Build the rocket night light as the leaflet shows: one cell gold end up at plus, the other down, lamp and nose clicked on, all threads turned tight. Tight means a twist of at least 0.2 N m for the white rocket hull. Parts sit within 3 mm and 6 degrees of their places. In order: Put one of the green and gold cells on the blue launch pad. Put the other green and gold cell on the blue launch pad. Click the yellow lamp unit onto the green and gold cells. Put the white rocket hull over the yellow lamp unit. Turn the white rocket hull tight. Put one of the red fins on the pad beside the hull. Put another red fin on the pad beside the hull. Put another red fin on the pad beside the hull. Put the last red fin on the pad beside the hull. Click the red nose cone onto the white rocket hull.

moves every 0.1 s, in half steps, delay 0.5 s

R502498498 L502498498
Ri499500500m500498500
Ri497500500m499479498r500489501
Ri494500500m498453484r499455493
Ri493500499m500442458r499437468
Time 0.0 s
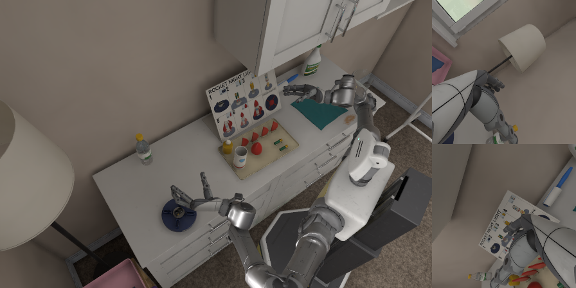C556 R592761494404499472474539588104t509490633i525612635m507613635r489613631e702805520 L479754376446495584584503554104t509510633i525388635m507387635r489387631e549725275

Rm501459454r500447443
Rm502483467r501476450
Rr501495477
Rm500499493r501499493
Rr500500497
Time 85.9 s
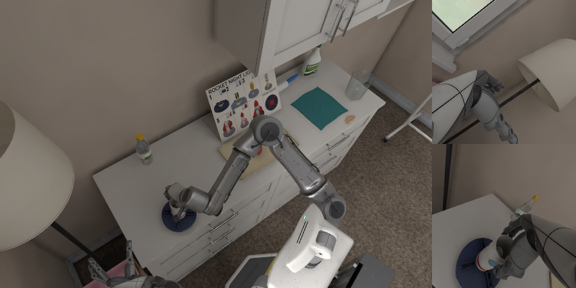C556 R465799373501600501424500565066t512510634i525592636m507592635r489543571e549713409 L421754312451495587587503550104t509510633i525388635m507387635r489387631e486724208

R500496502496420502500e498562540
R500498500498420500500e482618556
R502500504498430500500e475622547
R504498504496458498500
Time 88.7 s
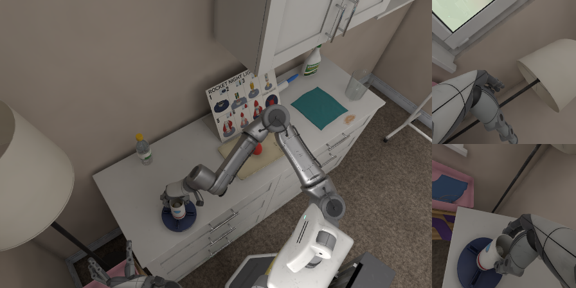C556 R465799374501600499400501509050t513518634i526584635m507584635r489544564e558722426 L421754312450495587587503550104t509510633i525388635m507387635r489387631e486724208

R502498500504610498500t503531493i498486498m500487497e440514402
R502498500502610498500t503531493
R502498500502610498500t503531493e447536419
R502498500502596498500t503531493e456534428
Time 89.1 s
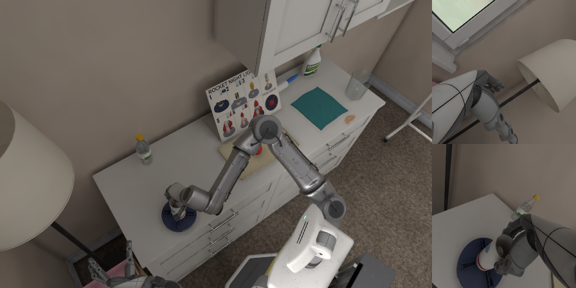C556 R465799374500600499438501578050t513517634i526583635m507583635r489545561e546716408 L421754312450495587587503550104t509510633i525388635m507387635r489387631e486724208

R502498500502556498500t503531493
Rt503531493
Rt503531493
Rt503531493
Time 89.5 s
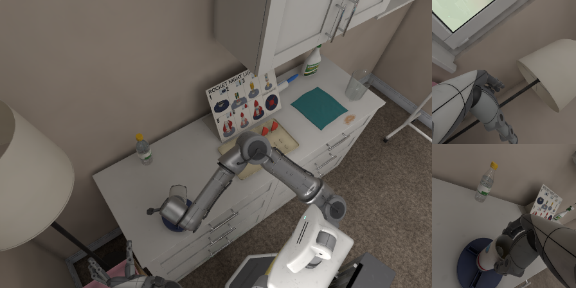C556 R465799374499600499514501599050t513516634i526583635m507583635r489547560e535718389 L421754312450495587587503550104t509510633i525388635m507387635r489387631e486724208

R504498500500500500500t503531493
Rt503531493
Rt503531493
Rt503531493
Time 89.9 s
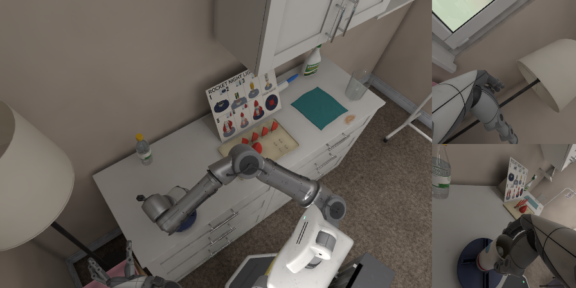C556 R465799373500600500556500583050t513517634i526583636m507583635r489547560e529722381 L421754312450495587587503550104t509510633i525388635m507387635r489387631e486724208

R504498500500500500500t503531493
Rt503531493
Rt503531493
Rt503531493
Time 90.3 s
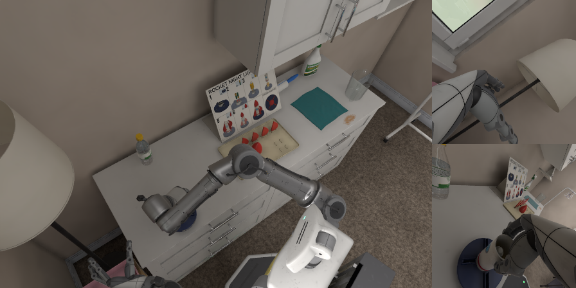C556 R465799373500600500556500583050t513517634i526583636m507583635r489547560e529722381 L421754312450495587587503550104t509510633i525388635m507387635r489387631e486724208

Rt503527495i498487498m499488497
R502498502500502500500t501511499i499495500m500495499
R500498502500506498500t500499500i500501500m501500500
Rm501501500
Ri500501500m500501500
Rt500500499i500501500
Rt500498500i500502500m500502500
R504498500500498500500t499495500i500505500m500506500r500499502
R504498500500492502500t499494500i500507499m500509499r500497506
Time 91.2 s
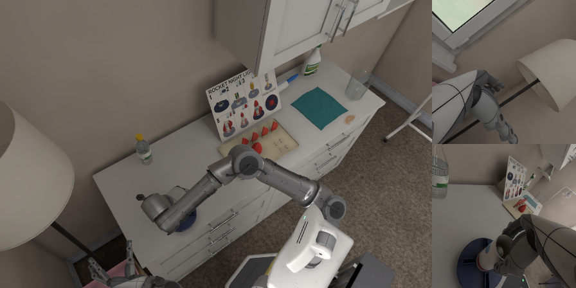C556 R465799373501600500558500581054t513515634i526585636m507585636r489547560e529723380 L421754312450495587587503550104t509510633i525388635m507387635r489387631e486724208

R504498502500462502500t499496500i500505500m500505500r500497507
R504498502500424500500t500499500r500498507
R504498502500404500500i499500500m500499500r500499505
R504498500498398500500e543470562
R504498500498398500500r500500502
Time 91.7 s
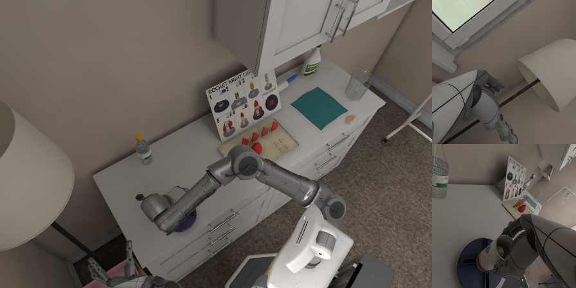C556 R464799373500600500556500583064t512510634i526590636m507591635r489546563e529722380 L420754312450495587587503550104t509510633i525388635m507387635r489387631e486724208

R504498500498398500500
R504498500498398502500e551502589
R504498502498398502500
R504498502498398500500
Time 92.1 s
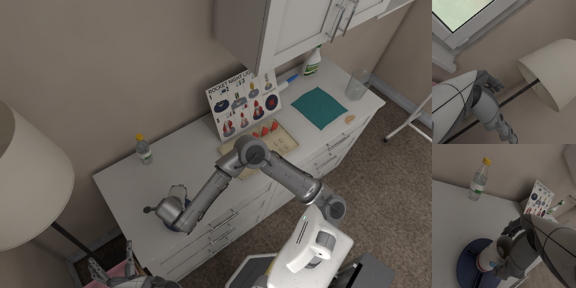C556 R464800374501600501505499600067t512509634i526592636m507593635r489543570e534717387 L421754312451495587587503550104t509510633i525388635m507387635r489387631e486724208

R504498502496398500500e554532591
R502498502496398500500
R504498502496398500500e543532564
R502498502496406502500
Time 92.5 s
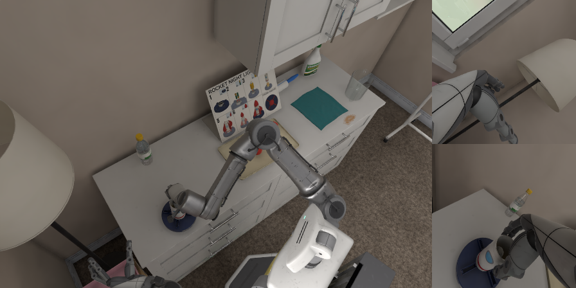C556 R465799373501600501435500576067t512509634i525592635m507592635r489543571e545714404 L421754312451495587587503550104t509510633i525388635m507387635r489387631e486724208

R502498502496414502500
R500496502498420502500e501542530
R500496500498420500500e485596546
R502498502498418498500e473624545
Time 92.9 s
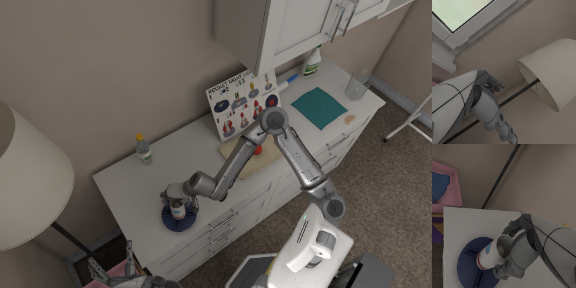C556 R465800373502600501401501511067t512509634i525592635m507592635r489543571e556720422 L421754312450495587587503550104t509510633i525388635m507387635r489387631e486724208

R504500504496442498500
hold
R504496498498496500500
hold
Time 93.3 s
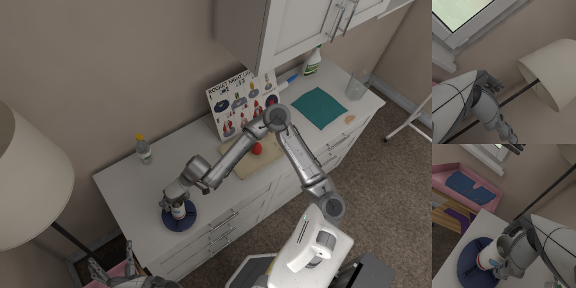C556 R465799373500600502414501449067t512509634i525592635m507592635r489543571e560726430 L421754312450495587587503550104t509510633i525388635m507387635r489387631e486724208

Rt500501500i500499500m500499500
R500500502500502500500t501505500i500495500m500496500
R502500502500506500500m500495500
Rt501505500i500495500m500495500
